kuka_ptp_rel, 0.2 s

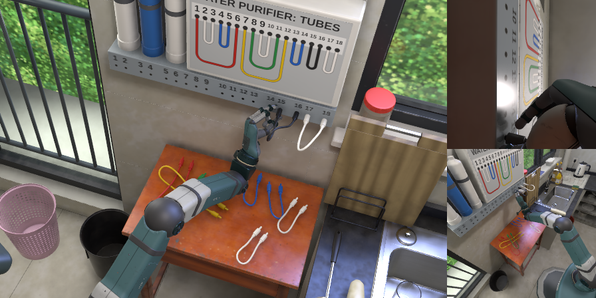R joints 14 46 81 -89 -30, 784 -188 426, 80 -51 31, -7 43 90, 18, tips 19 23 125, 15 67 126, 6 44 72. Torso joints 513. Base. Camera -334 -454 1649, 59 22 -78, 40 -92 4

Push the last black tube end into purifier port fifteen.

PTP_REL {A1 -0.11, A2 -0.73, A3 1.09, A4 0.68, A5 -1.17}
GRIP(13.8)
SET_thumb({thumb_x -4.2, thumb_y 4.6, thumb_z -0.1})
SET_index({index_x 0.1, index_y -0.9, index_z -0.1})
SET_middle({middle_x -0.1, middle_y -0.1, middle_z 1.2})
SET_base({forward -0.1, left 0.0, turn_left -0.06})
